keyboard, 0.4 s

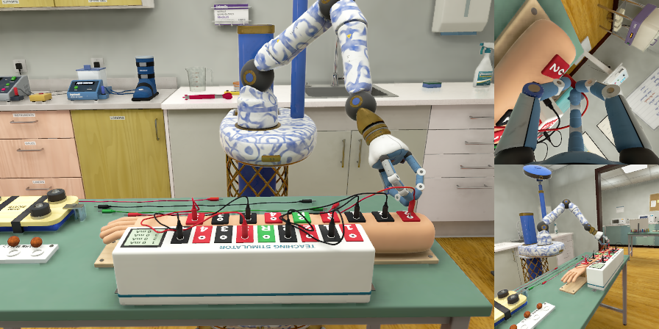R 350 354 760, 29 65 -70, 25 -76 -60, 7, tips 0 -19 147, 7 2 143, -7 2 142. Base. Camera 1297, -1 34 94, 100 2 0

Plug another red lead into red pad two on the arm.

> r8 x7
